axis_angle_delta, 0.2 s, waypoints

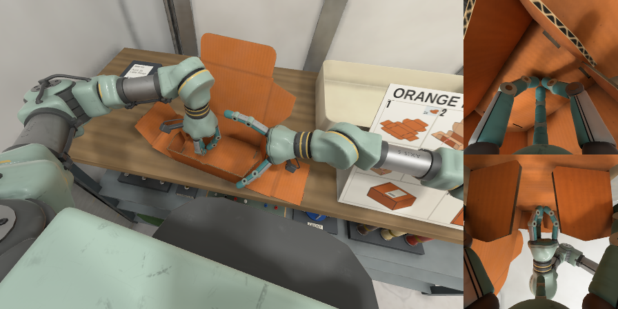R 415 105 929, 7 90 -43, -85 29 45, 142, tips 0 -108 128, 93 54 130, -87 50 135. L 420 222 858, 1 0 -100, 41 91 0, 7, tips 0 11 147, 10 -6 147, -10 -6 147. Base. Head 19 55. Camera 90 22 1364, 54 18 -82, 32 -95 0

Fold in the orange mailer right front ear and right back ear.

right position: 0.0 -0.2 -0.5; rotation: 0.95 0.03 -0.32 1.4; thumb: 0.0 0.4 0.3; index: -0.5 -0.4 0.4; middle: 0.3 -0.3 0.2
left position: -0.1 0.0 -1.4; rotation: 0.02 1.00 0.09 0.4; gripper: 1.7; thumb: 0.0 0.4 0.2; index: 0.1 -0.7 0.3; middle: -0.5 -0.2 0.2
